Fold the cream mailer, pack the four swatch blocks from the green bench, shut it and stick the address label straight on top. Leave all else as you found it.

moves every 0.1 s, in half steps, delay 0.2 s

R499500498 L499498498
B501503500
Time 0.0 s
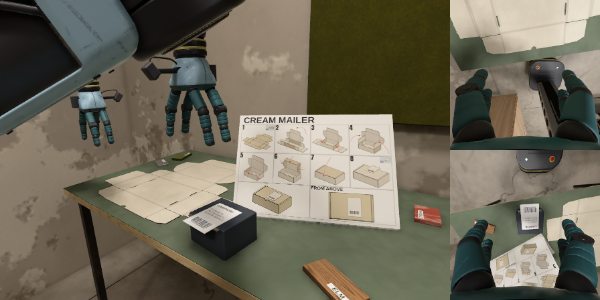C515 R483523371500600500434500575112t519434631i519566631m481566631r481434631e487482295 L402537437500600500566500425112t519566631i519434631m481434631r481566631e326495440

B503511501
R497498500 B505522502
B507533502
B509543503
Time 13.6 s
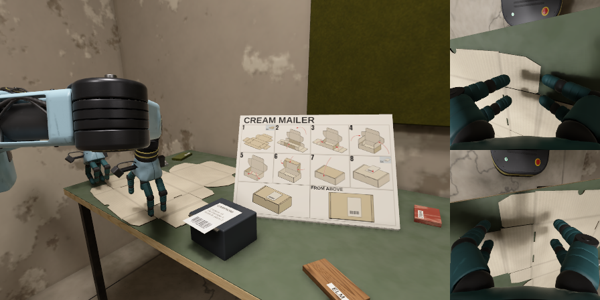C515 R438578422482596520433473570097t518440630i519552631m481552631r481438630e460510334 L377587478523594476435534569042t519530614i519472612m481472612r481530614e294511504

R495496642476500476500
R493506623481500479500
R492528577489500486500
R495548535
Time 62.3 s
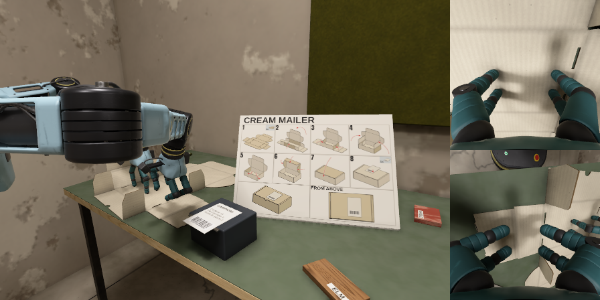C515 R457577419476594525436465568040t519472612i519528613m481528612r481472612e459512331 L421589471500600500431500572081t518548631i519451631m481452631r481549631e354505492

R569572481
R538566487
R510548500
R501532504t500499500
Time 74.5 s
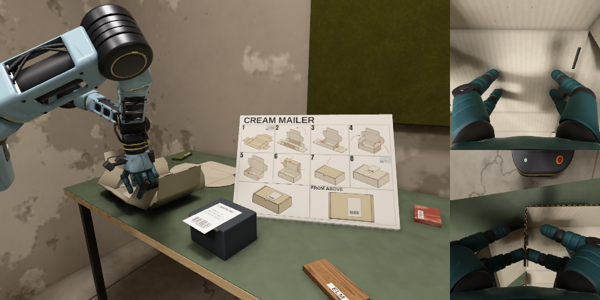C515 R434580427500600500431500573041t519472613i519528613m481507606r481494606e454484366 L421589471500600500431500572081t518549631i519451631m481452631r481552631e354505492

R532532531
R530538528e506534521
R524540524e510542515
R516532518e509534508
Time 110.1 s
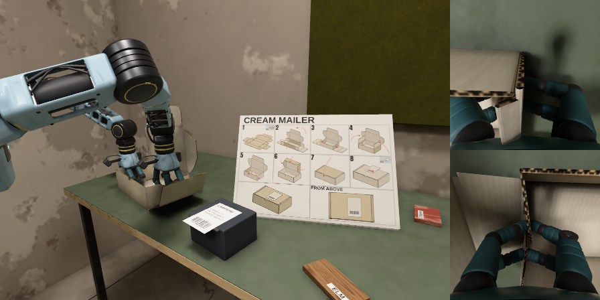C515 R449585442500600500431500573000t519500628i519513628m481507606r481493606e455495375 L404594484498600503432497573004t519502606i519482606m481481606r481501605e340504500

L503522495
L502514496
hold
L503514495
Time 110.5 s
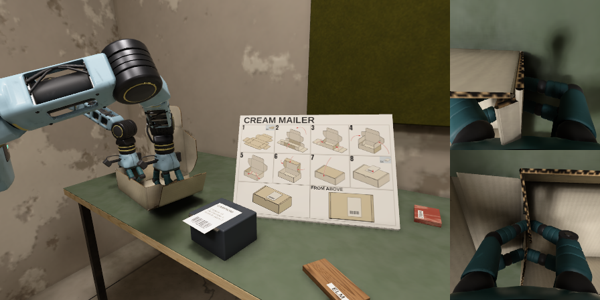C515 R449585443500600500431500573000t519500628i519513628m481507606r481493606e455495375 L404594484499600503432497573004t519502606i519482605m481481606r481501605e340504500

hold
hold
L500508497506498508500
L497502500509498508500
L497498502514500514500
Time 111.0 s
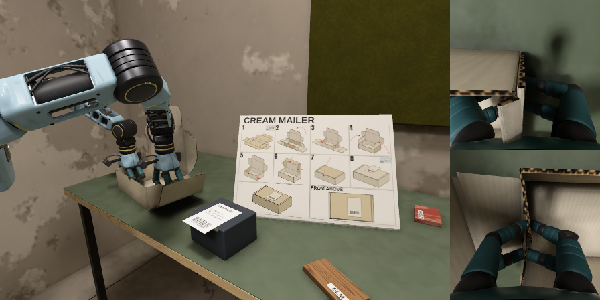C515 R449585443500600500431500572000t519500628i519513628m481507606r481493606e455495375 L404594484498600503432496573004t519502606i519482606m481480606r481501605e340504500

L497496502519500518500
L497500502522500521500t500498498i500505498m500505497r500497497
L498504501521498519500
L497512500m500506497
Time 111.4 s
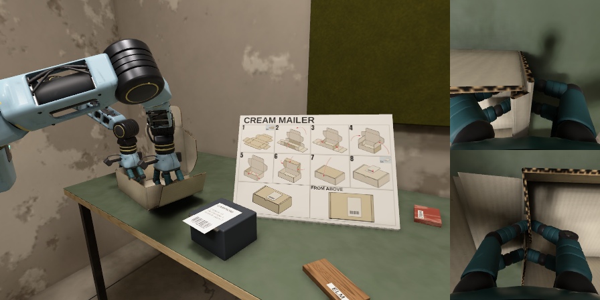C515 R450585442500600500431500573000t519500628i519513628m481507606r481493606e455495375 L404593485492599509432487572005t519502607i519481607m481479607r481501607e343503499

L497516500509500508500
L496518501505500506500i500504498m500505498
hold
L496516501
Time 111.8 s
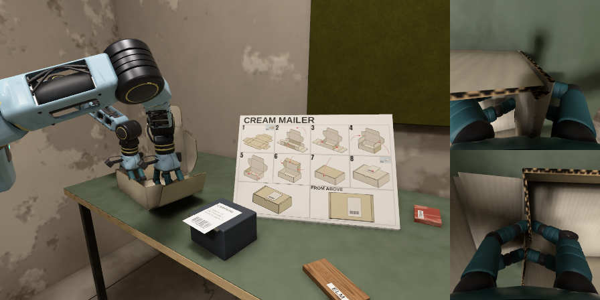C515 R450585442500600500431500573000t519500628i519513628m481507606r481493606e455495375 L404593485486598516433478571005t519503607i519482606m481480606r481502607e348503496

hold
hold
L497520502499500498500
L497524502493500495500e495506504
L496528501
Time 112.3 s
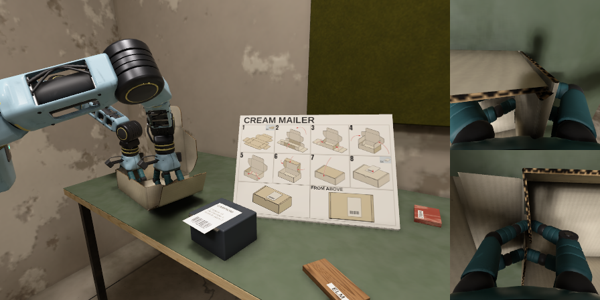C515 R450585442500600500431500573000t519500628i519513628m481507606r481493606e455495375 L404593485485597517433477571005t519503607i519482606m481481606r481502606e348503496

L494532502
hold
L495530504
L495522504
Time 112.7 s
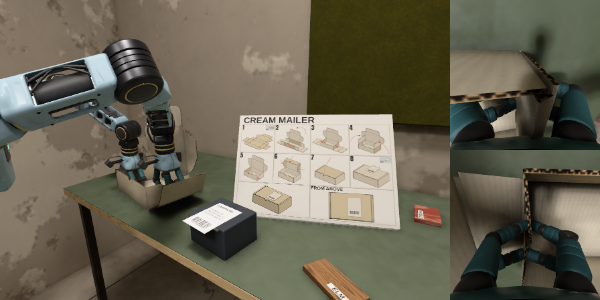C515 R450585442500600500431500573000t519500628i519513628m481507606r481493606e455495375 L404594484487598515433480571005t519504607i519483605m481482606r481503606e347502496

L494516502
L494514502
hold
hold
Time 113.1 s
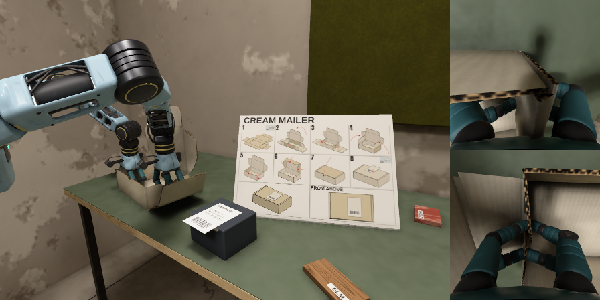C515 R450585442499600500431500573000t519500628i519513628m481507606r481493606e455495375 L404593484487598515433480571005t519504607i519483606m481481606r481503606e347502496

L496506501
L497500500496500498500
L499498498490500490500
L499502498483500485500
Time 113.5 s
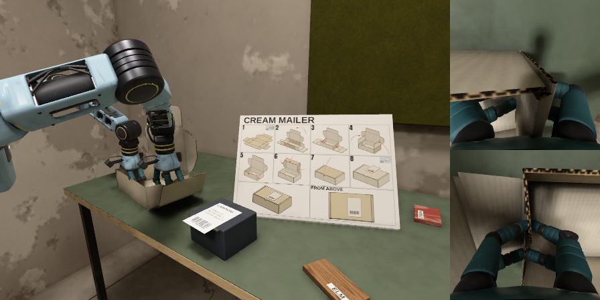C515 R450585442499600500431500573000t519500628i519513628m481507606r481493606e455495375 L404593484487598515433480571005t519504607i519483606m481481606r481503607e347502496

L499508498483500485500
L499516498
L497522500495500497500
L497524500500500500500
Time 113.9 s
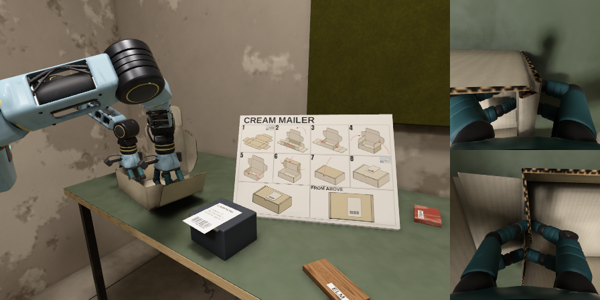C515 R450585443500600500431500572000t519500628i519513628m481507606r481493606e455495375 L404593484493599508432489572005t519504608i519482606m481481607r481503607e343503499

L497524500507500505500
L497526500509500508500
L497528500
L497532500505500506500
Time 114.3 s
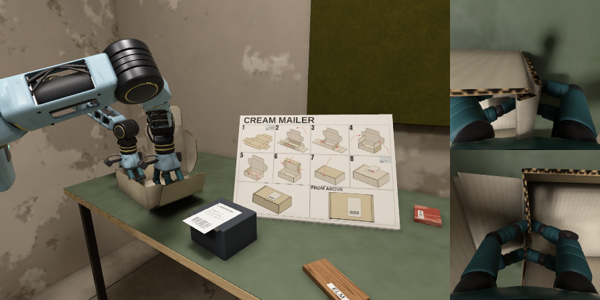C515 R450585442500600500431500573000t519500628i519513628m481507606r481493606e455495375 L404593484492599509432488572005t519503607i519482606m481481607r481502606e344503498

L497530500
L497528500
hold
hold
L501502502500500500500
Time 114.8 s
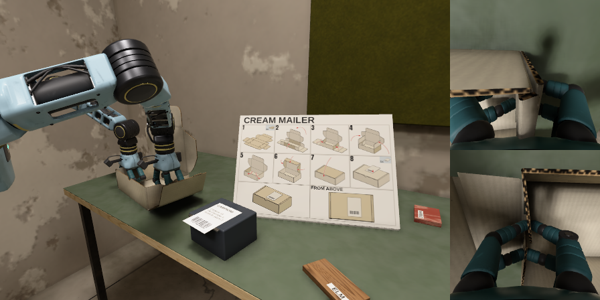C515 R450585442500600500431500573000t519500628i519513628m481507606r481493606e455495375 L404594484492599509432488572005t519503607i519482606m481481607r481502606e344504498

hold
hold
hold
hold
L499500498500500500500
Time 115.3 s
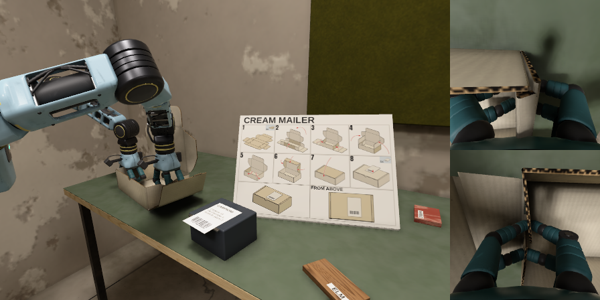C515 R450585442499600500431500573000t519500628i519513628m481507606r481493606e455495375 L404593484493599509432489572005t519503607i519482606m481481607r481502607e343504499

hold
hold
hold
L499500498
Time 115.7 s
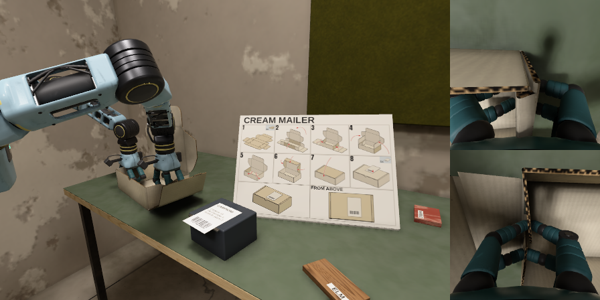C515 R450585442499600500431500573000t519500628i519513628m481507606r481493606e455495375 L404593484493599509432489572005t519503607i519482607m481481607r481502607e343503499

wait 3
Lt500497498m500504498r500496497
Lt500499499i500502499m500502499r500498499
Lt500501500i500499500m500499500r500501500
Lt500503500i500497500m500497500r500503500
Lt500504500i500496501m500496501r500505500
Lt500504500
hold
Li500499500
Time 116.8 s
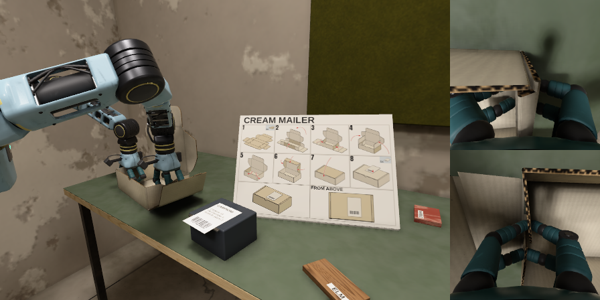C515 R450585442500600500431500573000t519500628i519513628m481507606r481493606e455495375 L404593484493599509432489572011t519506608i519479607m481478608r481505607e343503499

hold
hold
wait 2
L497518500502500503500
L497534500508500507500
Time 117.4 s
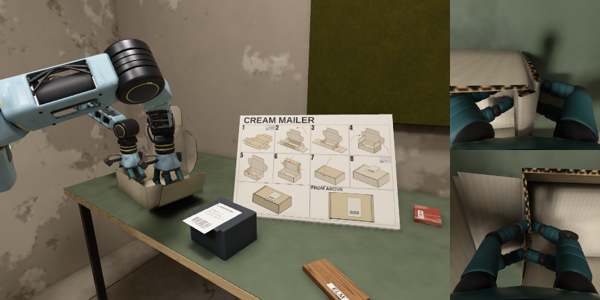C515 R450585442500600500431500573000t519500628i519513628m481507606r481493606e455495375 L404593484493599508432489572015t519509608i519477608m481476608r481508607e343503499

L494538499
L494540499
hold
L496540501
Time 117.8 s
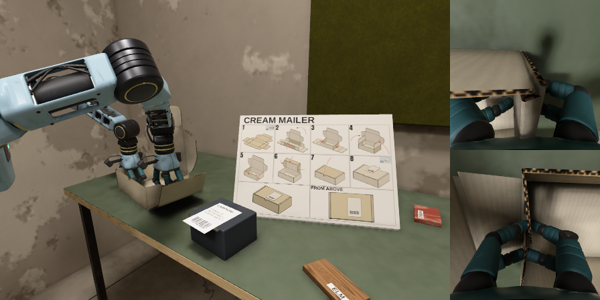C515 R449585442500600500431500573000t519500628i519513628m481507606r481493606e455495375 L404594484492599510432487572015t519509608i519477608m481476608r481508607e344504498

hold
R502502503500500500500 L502502503500500500500t500499499i500501499m500501499r500499499
Li500502499
Li500505499
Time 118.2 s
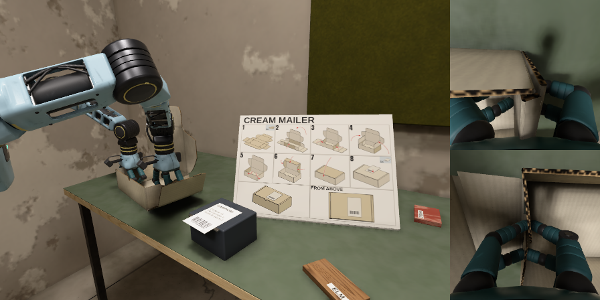C515 R449585442500600500431500573000t519500628i519513628m481507606r481493606e455495375 L404594484493599509432488572015t519509608i519477608m481476608r481508607e344504498

Li500507500
hold
L497506500i500506499m500501499
Li500505498m500504499
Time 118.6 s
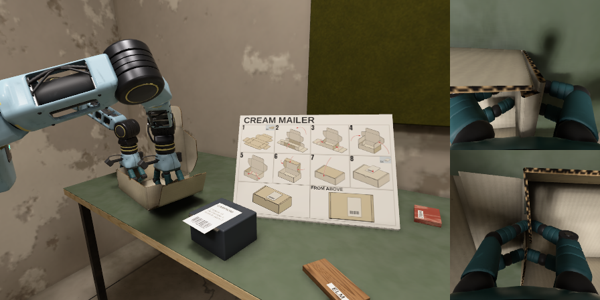C515 R450585442499600500431500573000t519500628i519513628m481507606r481493606e455495374 L405593485493599509432489572010t519508607i519481607m481477608r481507607e343504499

Li500505498m500507499
L497510500m500509500
L496516501
L497522502i500505497m500506500
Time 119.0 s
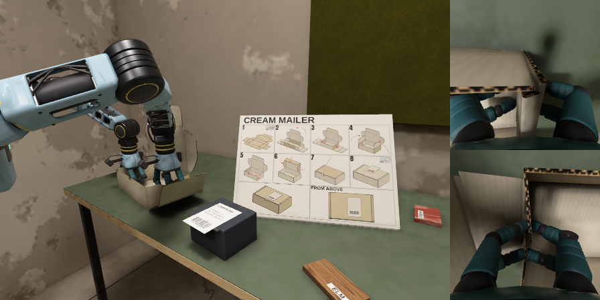C515 R450585442499600500431500573000t519500628i519513628m481507606r481493606e455495374 L405593484493599509432489572008t519508607i519484608m481481607r481507607e343504499

L495524504m500506499
L494526505m500507499
L494526505
L494528505m500507498
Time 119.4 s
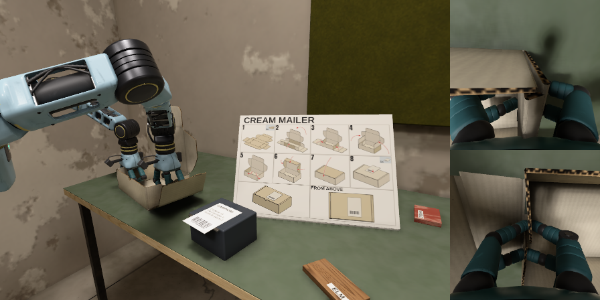C515 R450585442499600500431500573000t519500628i519513628m481507606r481493606e455495375 L405593484494599508432490573007t519508607i519485607m481484608r481507607e343504499

Lm500507498
Lm500508497
Lt500499500
L492530506m500508497r500499500
Lt500499501i500503497m500509497
hold
L492528506
Lm500510496r500499500
hold
hold
Lt500499499m500511495
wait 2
Lm500512494
hold
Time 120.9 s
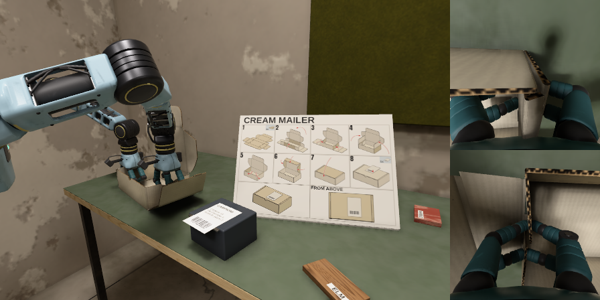C515 R450585442499600500431499573000t519500628i519513628m481507606r481493606e455495375 L406594484495600508433491573006t519508608i519485606m481486608r481507607e343505499

hold
Li500502498
hold
Lt500499499m500513493
hold
hold
Lt500499499m500513492
hold
Lm500514492
hold
Lm500514491
hold
Lr500498499
Li500501499m500515491
hold
Lm500515490
hold
hold
Lt500499498m500515489
hold
hold
Li500502501m500502501
hold
Li500502501m500502501
Li500502501m500502501
Li500502501
Li500502501
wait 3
Li500495502m500495502
Li500502501m500502501
Li500502501m500502501
Li500502501m500502501
Li500502501m500502501
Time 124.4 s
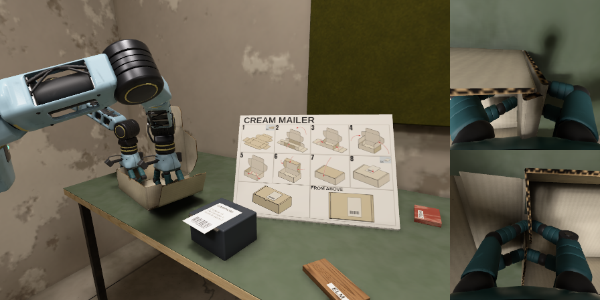C515 R450585442499600500431500573000t519500628i519513628m481507606r481493606e455495375 L405594484494599508432490573007t519507606i519484610m481482610r481506607e343505499

Li500502501
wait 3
Li500501501m500501501
Li500499500m500499500r500500499
Lt500502500i500498500m500498500r500502500
Lt500505500i500495500m500495500r500505500
Lt500510501i500493499m500493499r500511501
Lt500509502i500493499m500493499r500511502
L494530502t500506502m500495499
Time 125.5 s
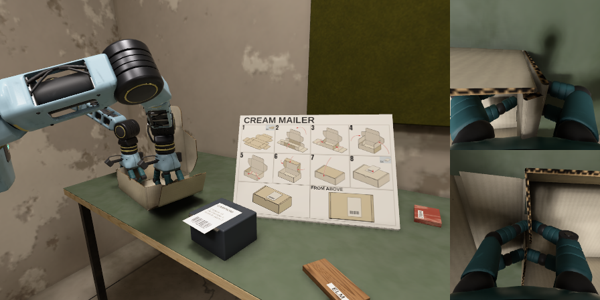C515 R450585442499600500431500573000t519500628i519513628m481507606r481493606e455495375 L405594484494599508432490573013t519511606i519482610m481480610r481509607e343505499

Li500498499
L494528502t500501501i500501500m500501500r500502501
Li500502500m500503500
Li500504500m500506500
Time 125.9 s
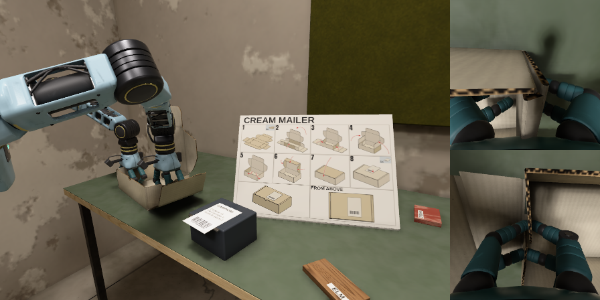C515 R450585442499600500431500573000t519500628i519513628m481507606r481493606e455495375 L405594484494599508432489572026t519518609i519477609m481475609r481518609e343505499

hold
hold
L495530504
hold
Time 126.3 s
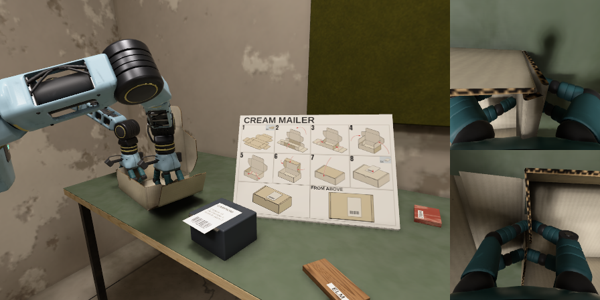C515 R450585442499600500431500573000t519500628i519513628m481507606r481493606e455495375 L405594484494599508432489572022t519519609i519480609m481480610r481518609e343505499

L495528504m500501499
hold
hold
Lm500502499
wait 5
L494530505504500505500
L494530505505500506500
Lm500502499
L494532505
L494534505
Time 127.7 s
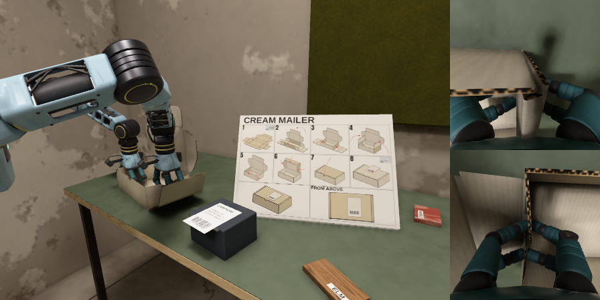C515 R450585442499600500431500573000t519500628i519513628m481507606r481493606e455495375 L405594485493599509432488573022t519519609i519481609m481480609r481518609e344505499

hold
hold
Lm500503499
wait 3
L494528505
L494522505
L495516504
L495510504
R498502501498500501500
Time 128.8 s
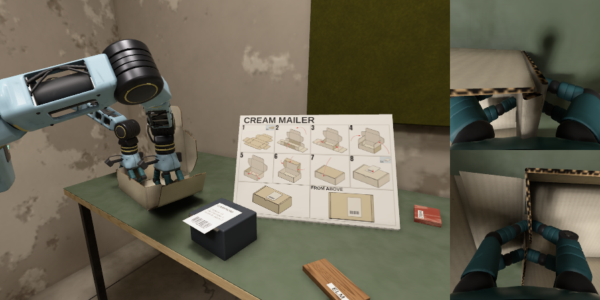C515 R450585442499600500431500573000t519500628i519513628m481507606r481493606e455495375 L405593485492599510432488573022t519519609i519481609m481481609r481518609e344505499

R498500501497500502500
R498500501495500504500
R498500501495500504500 Lm500503498
R498498501495500504500
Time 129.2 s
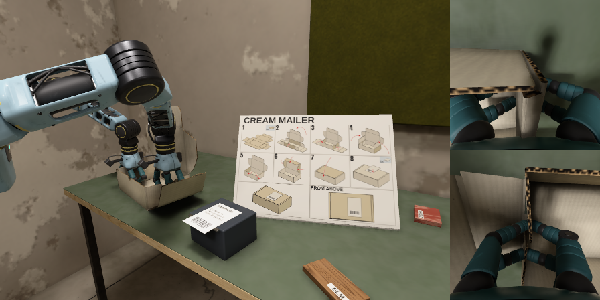C515 R450585442498600499431500573000t519500628i519513628m481507606r481493606e455495375 L405593485492599510432487573022t519519609i519481609m481481610r481518609e344505499

R498498501495500504500
hold
hold
hold
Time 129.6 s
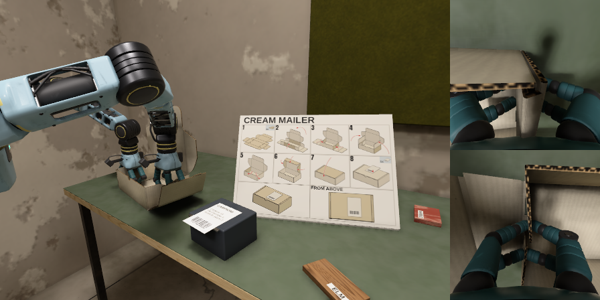C515 R450585442496600496431500572000t519500628i519513628m481507606r481493606e455496376 L405593485492599510432487573022t519519609i519481609m481481610r481518609e344504499

L496514501
L496520501m500503497
L495524504
L495528504
L495532504m500503498
L495534504
L495536504
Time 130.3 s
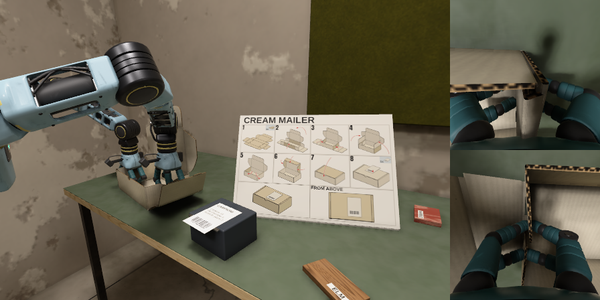C515 R450584442496600496431500572000t518500628i519513628m481507606r481493606e455496376 L405594485492599510432487572022t519519609i519481609m481481609r481518609e344505499

hold
hold
L492526503m500503499
L494518502
L494510502
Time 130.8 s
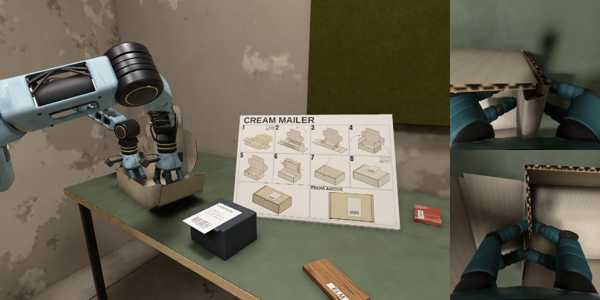C515 R450585442496600496431500572000t518500628i519513628m481507606r481493606e455496376 L405594485493599509432488573022t519519609i519481609m481481608r481518609e343505499

L497502502
L497502502
R500498503502500499500
hold
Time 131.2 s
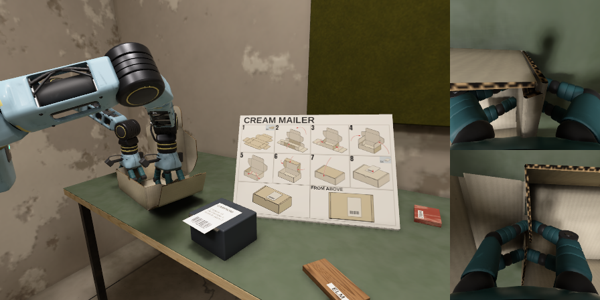C515 R450585442496600496431500572000t518500628i519513628m481507606r481493606e455496376 L405593485492599510432487572022t519519609i519481609m481481609r481518609e343505499

R498496501503500498500
hold
hold
R500498500
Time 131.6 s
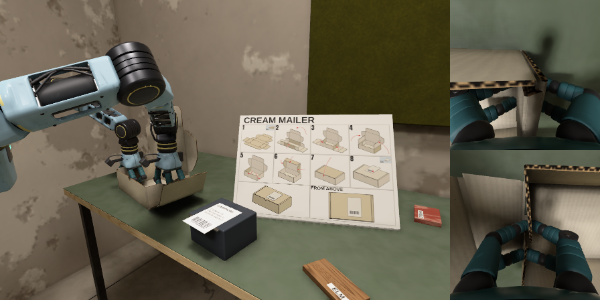C515 R450584443497600497431500572000t519500628i519513628m481507606r481493606e455495375 L405593485492599510432487572022t519519609i519481609m481481609r481518609e343505499

L497504500
hold
hold
L497510500
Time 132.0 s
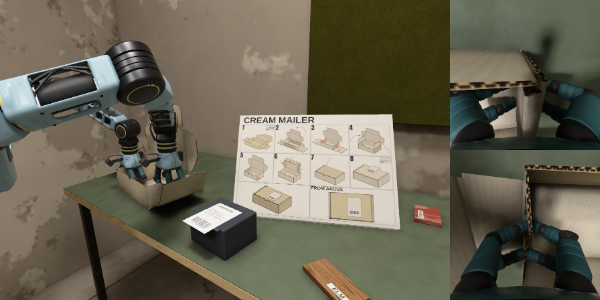C515 R450584443497600497431500572000t519500628i519513628m481507606r481493606e455495375 L405593485492599510432487572022t519519609i519481609m481481609r481518609e343505499

L497514500
L496520501
L496524501
R498500501 L496528501m500502499e513510494
L494532502
L494532502
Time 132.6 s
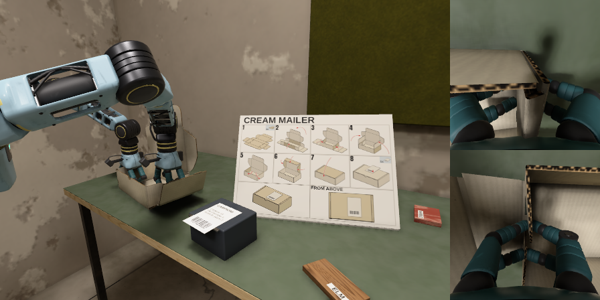C515 R450584442497600498431500572000t519500628i519513628m481507606r481493606e455495375 L405593485492599510432488572022t519519609i519481609m481482609r481518609e343505499

hold
Lm500501499
hold
hold
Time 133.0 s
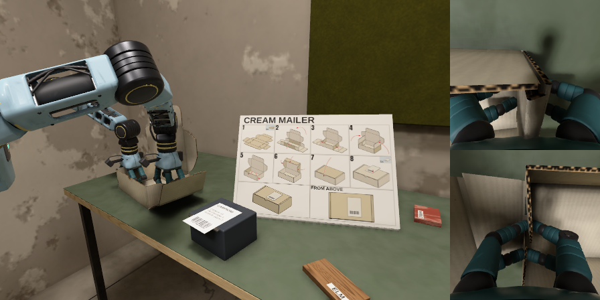C515 R450584442497600498431500572000t519500628i519513628m481507606r481493606e455495376 L405594485493599509432488572022t519519609i519481609m481482608r481518609e344505499

R498500501 L494524502m500501500
R498502501 L494514502
L494506502
R497502500 L496498501m500501500
L496498501
hold
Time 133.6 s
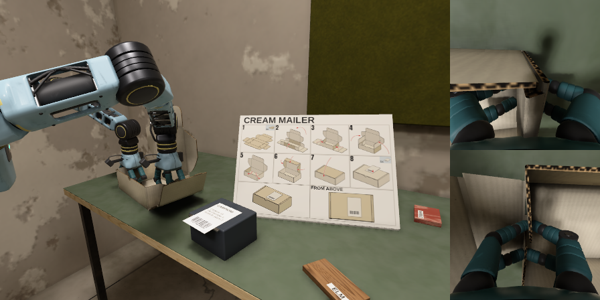C515 R450585442497600498431500572000t519500628i519513628m481507606r481493606e455496376 L405593485492599510432487572022t519519609i519481609m481481609r481518609e344505499

hold
hold
L497500500
hold
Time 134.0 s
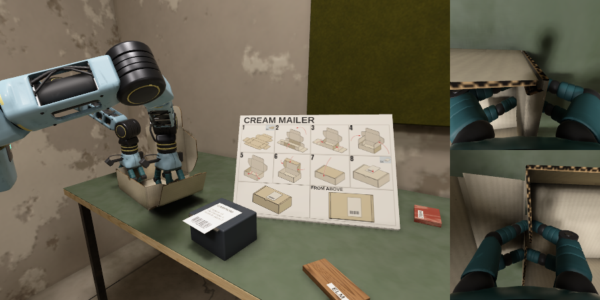C515 R450585443497600498431500572000t519500628i519513628m481507606r481493606e455495375 L405593485491599510432486572022t519519609i519481609m481481609r481518609e344504499

Lm500501499
hold
R496500498 L497502500
hold
